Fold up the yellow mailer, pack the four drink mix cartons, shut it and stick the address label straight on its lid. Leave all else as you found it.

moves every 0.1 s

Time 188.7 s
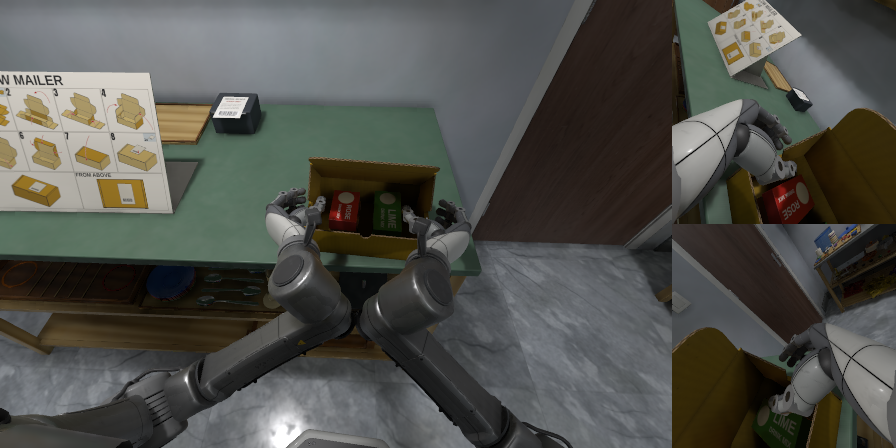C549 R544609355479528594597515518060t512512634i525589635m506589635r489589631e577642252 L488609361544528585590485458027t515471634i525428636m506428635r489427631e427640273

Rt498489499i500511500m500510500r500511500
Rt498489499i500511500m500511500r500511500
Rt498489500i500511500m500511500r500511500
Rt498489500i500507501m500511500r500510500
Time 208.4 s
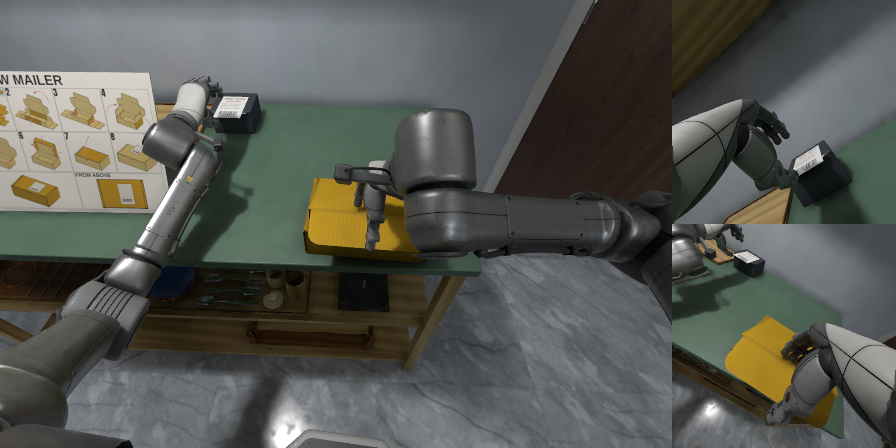C549 R513601339484598491500509600087t510499634i525602635m506602636r489604631e605579312 L424605439504564577497577436050t513483634i525416635m506416635r489416631e409619302

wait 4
R500499499
hold
hold
hold
Le494496502
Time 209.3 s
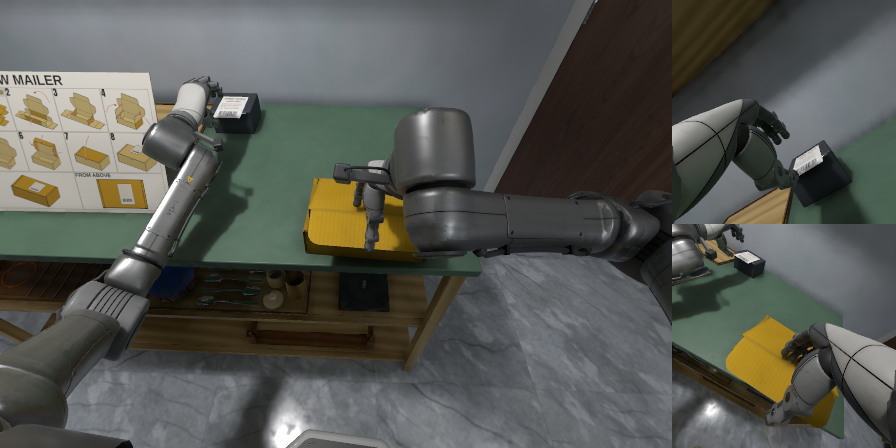C549 R513600339483598491500509600087t510499634i525602635m506602636r489604631e605579312 L424605439504564577497577436050t513483634i525416635m506416635r489416631e409619302

Le483490502
Le476485503
Le475482503
Le476480504
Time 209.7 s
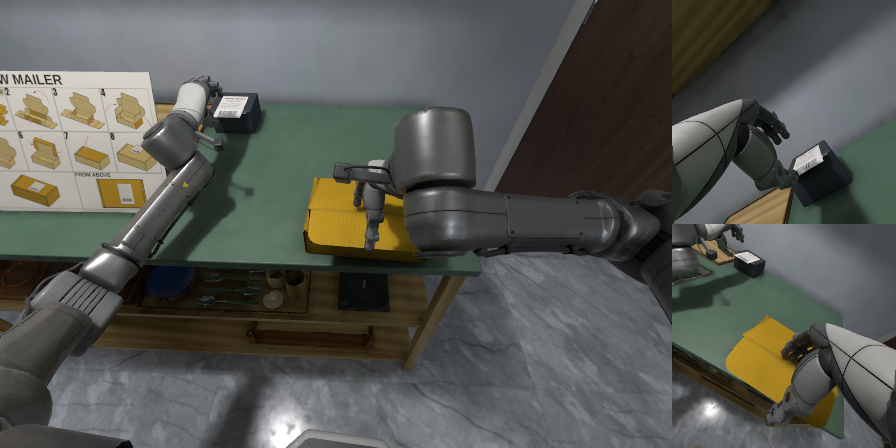C549 R513600339483598491500509600087t510499634i525602635m506602636r489604631e605579312 L424605439503564577497577436050t513483634i525416635m506416635r489416631e400613302

Le477478505
Le477476505
R501499499500499500500t500499500i500499500r500499500 L501498496t500498500i500502500m500501500r500501500e478476504
R501493503499496500500t500503500i500495500m501496500r500495500 L507494480499501495500t501495500i500505500m500505500r500505500e474482493
